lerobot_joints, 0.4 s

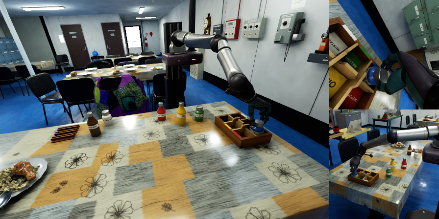R joints -26 96 -59 41 -66 -69 46, 725 204 853, 32 4 -94, -12 99 1, 42, tips 15 16 124, 24 73 125, 6 73 126, -10 42 56, -22 41 51. Torso joints 822. Base. Camera 1243 -358 1256, -88 16 -44, 21 98 -6
{"j1.pos": -25.8, "j2.pos": 95.9, "j3.pos": -58.5, "j4.pos": 41.3, "j5.pos": -65.9, "j6.pos": -69.0, "j7.pos": 45.9, "grip.pos": 44, "thumb_x.pos": 15.1, "thumb_y.pos": 16.2, "thumb_z.pos": 124.4, "index_x.pos": 23.9, "index_y.pos": 73.4, "index_z.pos": 125.4, "middle_x.pos": 6.0, "middle_y.pos": 73.2, "middle_z.pos": 125.6, "ring_x.pos": -10.1, "ring_y.pos": 42.0, "ring_z.pos": 56.3, "little_x.pos": -21.8, "little_y.pos": 41.5, "little_z.pos": 50.9, "t1.pos": 821.6, "forward.pos": 0.0, "left.pos": 0.0, "turn_left.pos": 0.0}

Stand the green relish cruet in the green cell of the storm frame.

{"j1.pos": -29.6, "j2.pos": 90.1, "j3.pos": -60.8, "j4.pos": 50.8, "j5.pos": -65.9, "j6.pos": -74.0, "j7.pos": 44.4, "grip.pos": 78, "thumb_x.pos": 15.1, "thumb_y.pos": 2.3, "thumb_z.pos": 124.2, "index_x.pos": 23.9, "index_y.pos": 91.4, "index_z.pos": 125.4, "middle_x.pos": 6.0, "middle_y.pos": 91.2, "middle_z.pos": 125.7, "ring_x.pos": -10.0, "ring_y.pos": 40.1, "ring_z.pos": 61.9, "little_x.pos": -22.0, "little_y.pos": 40.1, "little_z.pos": 56.1, "t1.pos": 820.2, "forward.pos": 0.1, "left.pos": -0.2, "turn_left.pos": 0.0}
